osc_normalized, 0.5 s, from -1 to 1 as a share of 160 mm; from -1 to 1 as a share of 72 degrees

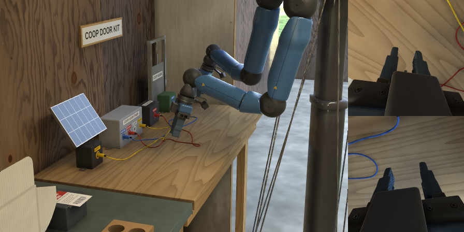R 320 -629 108, 28 -13 -95, -40 -92 1, 50. L 494 37 108, 31 3 -95, 12 -99 0, 30. Base. Camera 628 2016 732, -6 -96 -27, -100 7 -1

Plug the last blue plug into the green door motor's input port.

done
